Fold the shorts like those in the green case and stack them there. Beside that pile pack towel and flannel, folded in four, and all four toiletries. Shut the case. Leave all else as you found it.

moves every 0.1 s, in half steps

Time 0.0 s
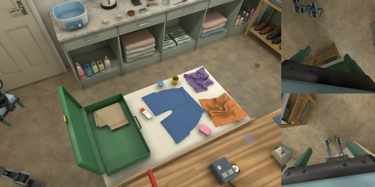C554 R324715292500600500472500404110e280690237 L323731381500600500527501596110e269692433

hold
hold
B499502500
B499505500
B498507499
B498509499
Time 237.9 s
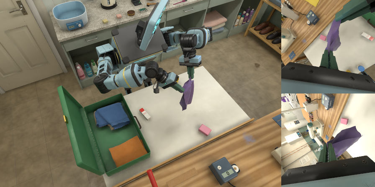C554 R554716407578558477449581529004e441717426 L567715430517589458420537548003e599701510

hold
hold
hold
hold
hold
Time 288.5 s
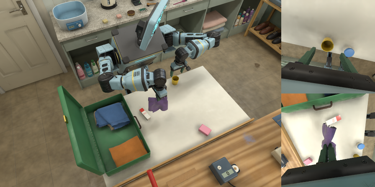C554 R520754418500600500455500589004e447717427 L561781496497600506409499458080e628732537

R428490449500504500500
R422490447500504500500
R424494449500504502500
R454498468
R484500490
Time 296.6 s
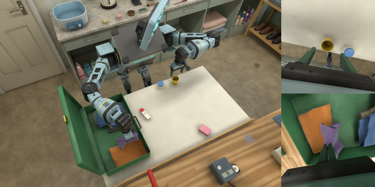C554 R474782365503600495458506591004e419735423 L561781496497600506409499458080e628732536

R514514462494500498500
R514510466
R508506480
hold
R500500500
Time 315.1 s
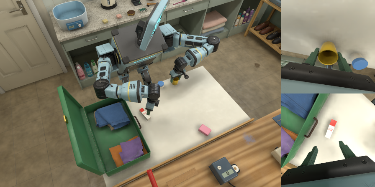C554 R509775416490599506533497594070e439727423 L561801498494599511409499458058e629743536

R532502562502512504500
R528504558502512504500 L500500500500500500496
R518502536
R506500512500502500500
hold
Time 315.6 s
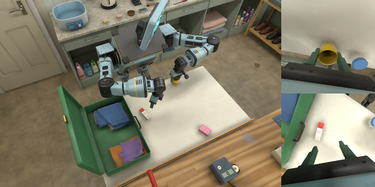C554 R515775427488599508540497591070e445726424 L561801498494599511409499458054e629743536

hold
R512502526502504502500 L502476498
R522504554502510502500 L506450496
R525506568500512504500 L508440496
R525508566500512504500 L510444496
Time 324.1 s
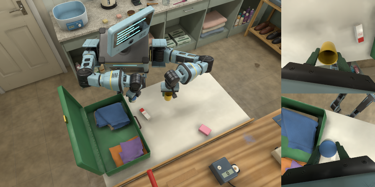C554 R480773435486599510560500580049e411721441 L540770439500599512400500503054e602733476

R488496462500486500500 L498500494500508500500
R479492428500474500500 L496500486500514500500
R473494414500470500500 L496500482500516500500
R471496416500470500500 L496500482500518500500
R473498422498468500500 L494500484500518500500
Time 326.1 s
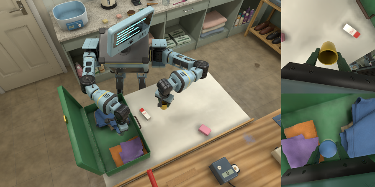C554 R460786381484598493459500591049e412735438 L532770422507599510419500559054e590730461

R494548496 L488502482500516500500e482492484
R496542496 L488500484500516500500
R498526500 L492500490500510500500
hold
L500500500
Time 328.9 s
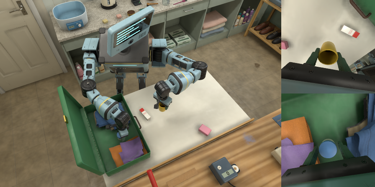C554 R458805380484598493457499590064e411744437 L529771418508599509427500568054e587729458

hold
hold
R500496500
R502478500
R504458502
R506450502 L500500500
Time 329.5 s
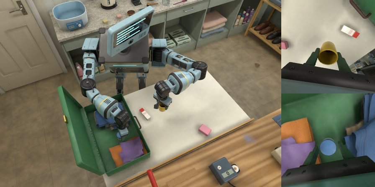C554 R459800381484598493457500590064e411741437 L529771418508599509427500568054e587729458

R508448506
R514438516502500496500
R522426528502500492500
R526418532504500492500
R526422538504500492500
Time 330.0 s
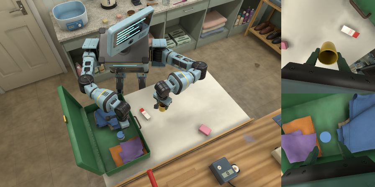C554 R463782386488599494457500590064e411732438 L529771418508599509427500568054e587729458

R524442556504500492500
R517464574504500492500e462472504
R515474582504500492500
R515474584506500492500
R517474584506500492500
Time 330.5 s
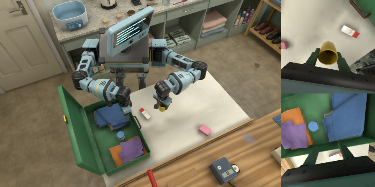C554 R468771403495600497457501590064e402725439 L529771418508599509427500568054e587729458

R515476578504500492500
R510486550504500494500
R504496518
hold
hold
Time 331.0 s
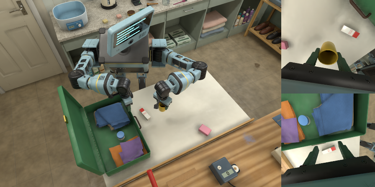C554 R471767416500600500457500590064e399723440 L529771418508599509427500568054e587729458

hold
hold
R482496538500498500500 L472500482500512500500
R463490576500494500500 L442500464500524500500
R453488588500492500500 L428500455500528500500e434472453
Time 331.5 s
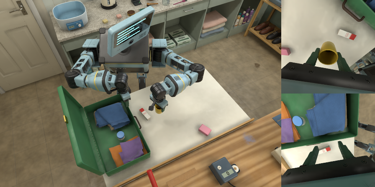C554 R468766424500600500455500590064e393723440 L523771415509599509433500574054e582729453

R455488590500492500500 L430500455498528500500e436470461
R457488592500492500500 L434498459498522500500e436480463
R455490590502492502500 L434500461498518500500
R447492574502492502500 L434498461498516500500
R440496558500490500500 L434500461500514500500
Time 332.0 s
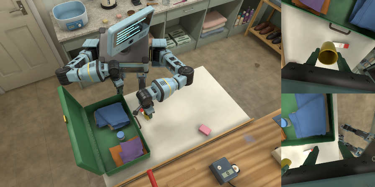C554 R454763448500600499448500585064e380720444 L503771403511599506450500587054e563724443

R436496551500490500500e442498524 L434500461500514500500
R438496552502490500500e438496528 L434502463500514500500
R438496552502488500500 L436508465498510500500
R436496547500488502500 L438516468
R430498529500486502500 L440522470
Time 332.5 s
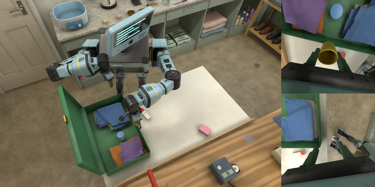C554 R437762462500600499439501579064e363720452 L485773394512599505458500591054e543725437

R426500511502484500500 L446524472
R424500503502482500500 L462540482
R428500501500482502500e436522547 L482556492
R458500500500490502500e458512532 L494562496
R486500500e488502512 L494558496
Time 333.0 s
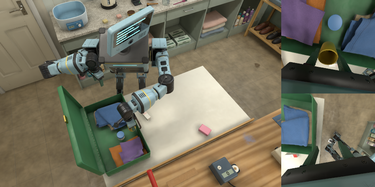C554 R421762463500600499429501571064e346726463 L478784390512599505458500591054e534732434

L496536496
L498512498
hold
hold
L500516502
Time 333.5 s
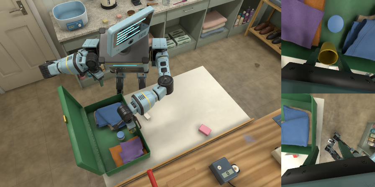C554 R421762463500600500429500571064e346726463 L477789390511599505458501591054e533734434

L498534502
L496542502
L496536502
L498526502
L500516502
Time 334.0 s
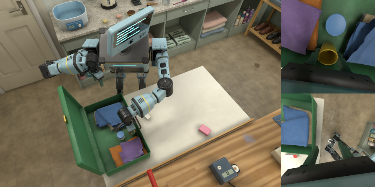C554 R421762462500600500430500571064e346726463 L477798390511599505458500591054e533739433

L500512500
L500512500
hold
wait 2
L500502500
L500502500500500500514
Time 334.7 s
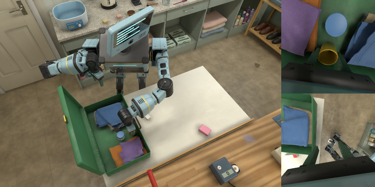C554 R421762463500600500430500571064e346726463 L477800390511599505458500591054e533740433

hold
hold
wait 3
L500496500
L500478500
L498456498
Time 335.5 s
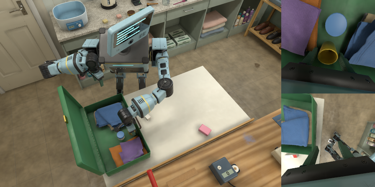C554 R421762462500600500430500571064e346726463 L477800390511599505458500591068e534739433

L498448498
L498448500
L502444502
L508438502e506462508
L512436504
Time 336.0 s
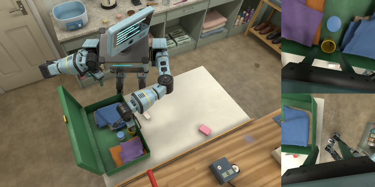C554 R421762462500600500430500571064e346726463 L477785390511599505458501591068e533731434

L512442502
L506464502
L502488500
hold
hold
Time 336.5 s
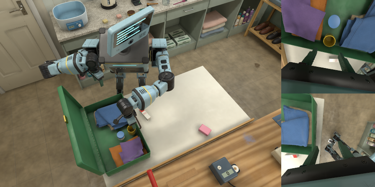C554 R421762462500600500430500571064e346726463 L479775391511599505458501591068e534727435

L530498504496486502500
L558494508492472502503
L572492511490468502500
L570494511492468502500
L568494509492468500500
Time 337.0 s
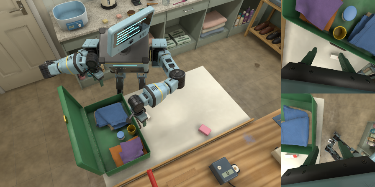C554 R421762463500600500429500571064e346726463 L494774393509600500436506577071e550726438

L568494509492468500500
L568496509490468502500
L568498507490468502503
L568498507492468500500e560494532
L568500507492468500500
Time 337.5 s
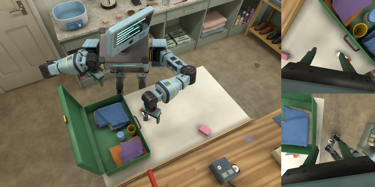C554 R421762462500600500429500571064e346726463 L513773394509599494416511553074e568725445

R500500500 L566500507490468502500
L568502507490468502500
L568502505492470500500
L566504505492470500503
L566504503490468500500
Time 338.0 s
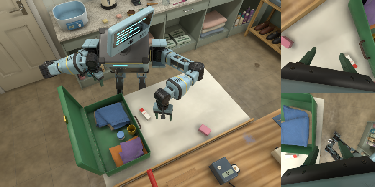C554 R421762462500600500430500571064e346726463 L529773396510599488405513528076e582726454

L566504503490468502500
L566506503492468502500e538502536
L566508503492468500500
L566508503490468500500
L566510503490468502500
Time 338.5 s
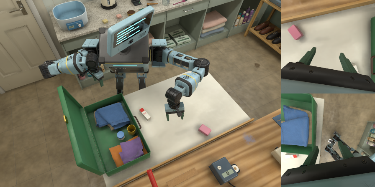C554 R421762462500600500430500571064e346726463 L549775396514597482401513494077e592728463

L566510501490468502500
L566512499490468500500
L564512501492468500500
L564514501492468500500
L564514499490468500500
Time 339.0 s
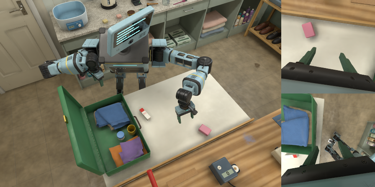C554 R421762462500600500430500571064e346726463 L567779396519596478407510463077e599733472

L564514499490468502500
L564516499490470502500
L564518499490470500500e514506524
L564518497490468500500
L562516496490468502500
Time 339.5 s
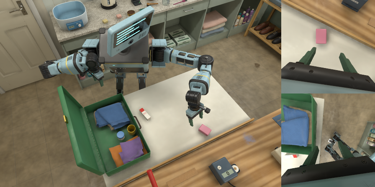C554 R421762463500600500430500571064e346726463 L583782395524594476421505440077e603736478

L564520497492468500500
L560520496492470500500
L536512498494482500500
hold
hold
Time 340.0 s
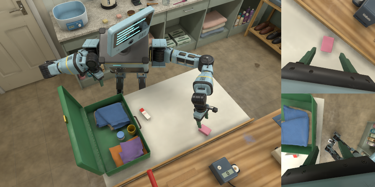C554 R421762463500600500430500571064e346726463 L594786394528593476434500425077e605738481

hold
L510526494500500500497
L520552488
L524564488
L522560488
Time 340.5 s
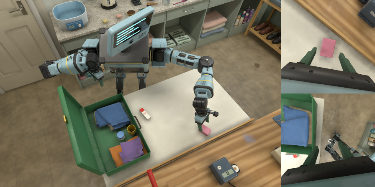C554 R421762462500600500430500571064e346726463 L598797392528593476434500425074e605741480

L518550490
L512540490
L510536490e496502492
L512534490
L508520494
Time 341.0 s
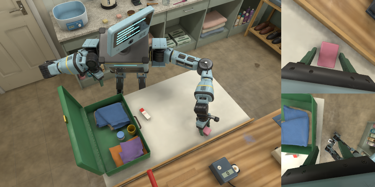C554 R421762462500600500430500571064e346726463 L602807389528593476434500425074e603743477

hold
hold
L500498500500500500495
hold
L500500500500500500495
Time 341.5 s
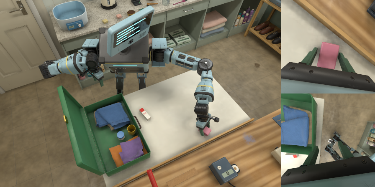C554 R421762462500600500430500571064e346726463 L602808389528593476434500425065e603743477

hold
L500500500500500500495
hold
L500500500500500500495
hold
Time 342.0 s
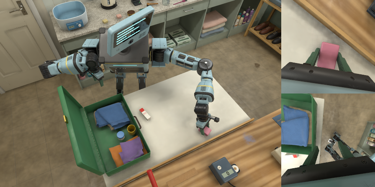C554 R421762462500600500430500571064e346726463 L602808389528593476434500425055e603743477

L498500500500500500495
hold
L500500500500500500495
hold
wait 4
L496484502
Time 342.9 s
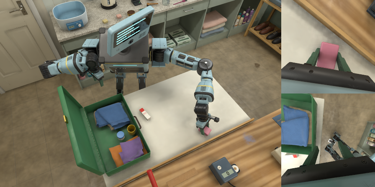C554 R421762462500600500430500571064e346726463 L602807389528593476434500425053e603743477

L492466502
L490458502
L492462504
L494476502
hold
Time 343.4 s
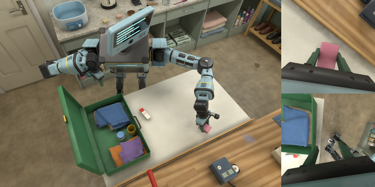C554 R421762463500600500430500571064e346726463 L600799390528593476434500425053e604741478

L500500500
hold
L494496500500502500500
L462482498500514500500
L428464497500526500500
L410458495500532500500
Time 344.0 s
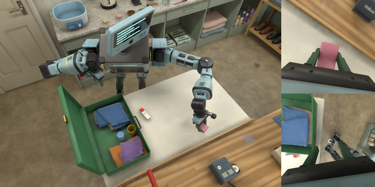C554 R421762462500600500430500571064e346726463 L592795389525593473427500432053e604740478

L408460495500532500500e490478488
L410462495500532500500
L410464495500534500500
L410468493500534502500
L410468493500532502500
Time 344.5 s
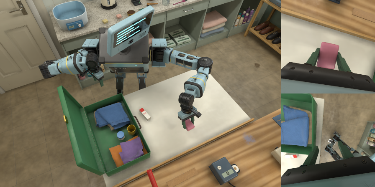C554 R421762462500600500430500571064e346726463 L569786389517593467411500455053e600736473

L410470493500532500500
L410472491500534500500e474480468
L412476491500532500500e472478468
L412476491500532500500e470484466
L410480491500532500500e468484466
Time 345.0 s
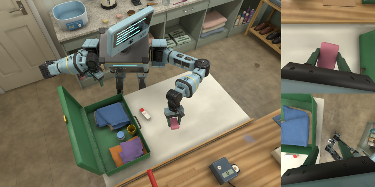C554 R421762462500600500430500571064e346726463 L543778387505593463401500487053e593731464

L412482491500532502500
L412484491500534502500
L412486491500534500500
L412488489500532500500
L410488489500532500500
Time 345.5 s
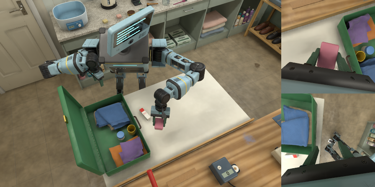C554 R421762462500600500430500571064e346726463 L518774385494593464402500518053e582728454

L412492489498532500500e452490466
L412494487498532502500e450490468
L412496489500532502500
L412496487500534500500
L414500487500534500500
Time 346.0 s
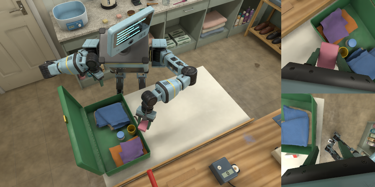C554 R421762462500600500430500571064e346726463 L494772382483593468412500547053e568727444

L414504487500532500500
L414504487498532500500
L414506485498532500500
L414508485500532502500
L414512485500532502500
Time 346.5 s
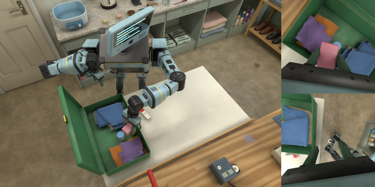C554 R421762462500600500430500571064e346726463 L473773379474593474428500570053e549730437

L414514485498532500500
L414516485498532500500
L416518483500532500500
L420522483500530500500
L442538486498520500500
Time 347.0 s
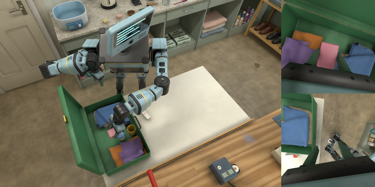C554 R421762462500600500430500571064e346726463 L447779375467593484455499589053e524735434

L468554488
L480562488
L482558490
L488536494
hold
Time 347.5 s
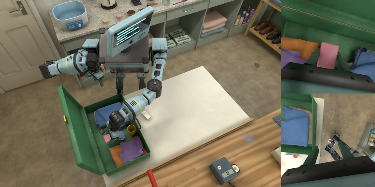C554 R421762462500600500430500571064e346726463 L441792372467593485458500591053e516743434

hold
L502500500
hold
hold
L498520500
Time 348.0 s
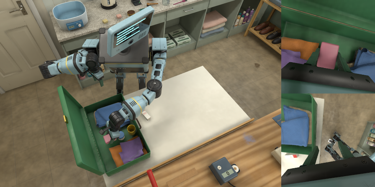C554 R421762462500600500430500571064e346726463 L441793372466593484458500591053e516743434

L494542500
L492552500
L494546500
L496532502
L498518500
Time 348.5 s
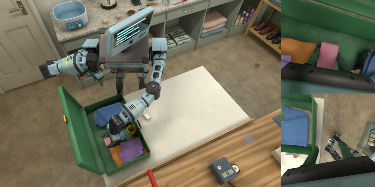C554 R421762462500600500430500571064e346726463 L439804372466593484458500591053e514749434

L500514500
L500512500
L500508500
hold
hold
L500502500500500500510
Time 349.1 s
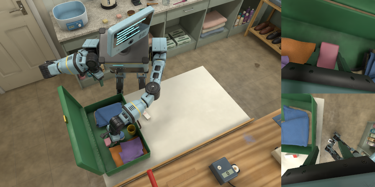C554 R421762463500600500430500571064e346726463 L439806372466593484458500591053e514751434

hold
hold
hold
hold
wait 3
L504488502
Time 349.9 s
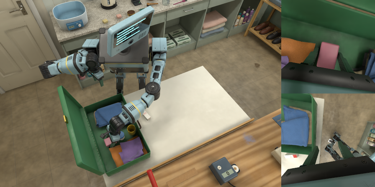C554 R421762462500600500430500571064e346726463 L439806372466593484458500591063e514751434

L508470504
L510458504
L510454506
L512448506e520462498
L518440510e532460500
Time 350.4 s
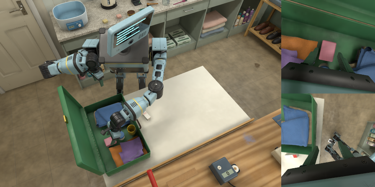C554 R421762462500600500430500571064e346726463 L442796374466593484458500591063e519744433

L526434512
L526432514
L520446510
L508474504
hold
